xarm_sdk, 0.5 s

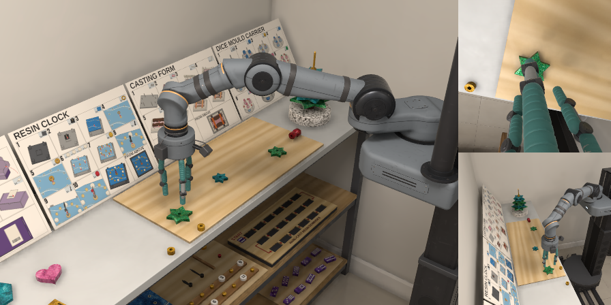R 566 425 95, 0 0 -100, 86 -50 0, 62. Base. Camera -415 1415 1075, 54 -66 -52, -78 -63 1
arm.set_servo_cartesian([565.8, 425.0, 94.9, -179.8, -0.2, 59.7])
arm.set_gripper_position(408)
base.move(0.0, 0.0, 0.0)

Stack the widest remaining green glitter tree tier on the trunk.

arm.set_servo_cartesian([564.5, 426.0, 53.1, -179.8, -0.2, 59.8])
base.move(0.0, 0.2, 0.0)
